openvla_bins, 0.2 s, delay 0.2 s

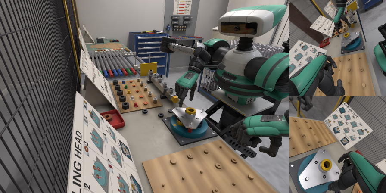R 191 22 712, -2 88 48, -72 32 -62, 50, tips 15 2 126, 15 90 125, 7 44 75, -10 40 66, -21 40 60. L 300 146 440, -1 87 48, 75 32 -58, 24, tips 17 -20 107, 17 -74 108, 7 -43 74, -10 -40 66, -21 -39 59. Base. Camera 480, 1 -88 -48

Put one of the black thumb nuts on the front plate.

115 136 160 128 128 128 88 128 134 128 128 129 128 128 128 128 128 128 128 128 128 128 128 128 128 128 128 128 62 128 128 128 128 128 128 128 128 128 128 128 128 128 128 128 128 128 128
